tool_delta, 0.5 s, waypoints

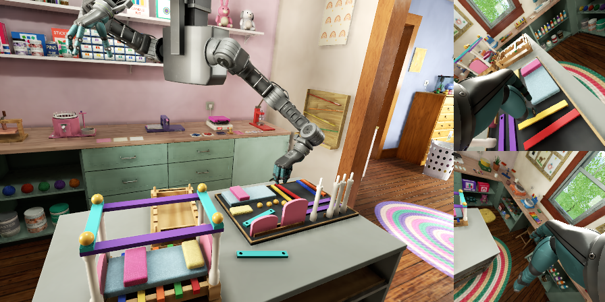R -448 -10 867, 0 100 0, -56 0 -83, 96, tips 15 -12 123, 21 106 124, 4 106 125, -13 107 122. L 250 430 883, -1 100 1, 90 1 44, 10, tips 15 -29 124, 15 -64 126, 6 -43 74, -10 -40 66. Base. Camera 507, 2 34 94, 100 -6 0

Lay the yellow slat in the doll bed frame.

R500500500 L499511522500500505499t500500500i500500500m500500500r500500499 B500500500
